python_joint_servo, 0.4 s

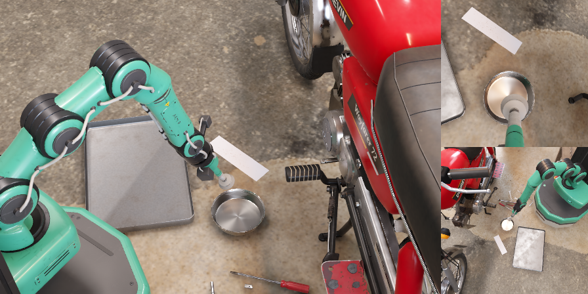R joints 14 56 4 102 -2 -7 137, 578 -132 178, 41 -10 -91, 44 -85 30, 40. Torso joints 135. Camera -318 -809 1577, 53 41 -75, 59 -80 -2
arm.servo_j([0.252, 0.977, 0.064, 1.776, -0.032, -0.114, 2.391])
arm.gripper.move(0.040)
torso.move(0.135)

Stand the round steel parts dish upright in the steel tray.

arm.servo_j([0.254, 0.966, 0.063, 1.782, -0.037, -0.110, 2.395])
torso.move(0.100)
